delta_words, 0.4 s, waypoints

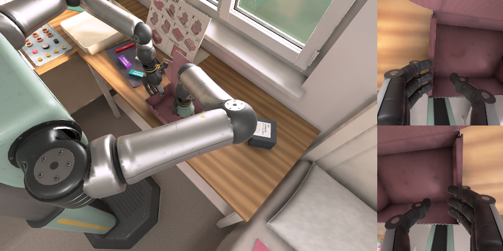R -9 825 504, -7 99 10, 67 12 -73, 28, tips 0 -24 145, 23 22 146, 0 21 146, -23 21 146. L -131 819 637, 9 99 -8, 69 -12 -71, 27, tips 0 25 145, 23 -23 146, 0 -20 145, -23 -19 145. Base. Camera 1696, 3 87 49, 100 -3 0

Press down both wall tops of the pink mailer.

R right 21 up 49 near 21 tipnear 1 cw 17 tipleft 3 open 3t500500500i500502501m500502500r500503500 L left 18 up 43 away 18 tipnear 3 ccw 16 tipleft 1 open 16t500505500i500494500m500490502r500489502 B500500500
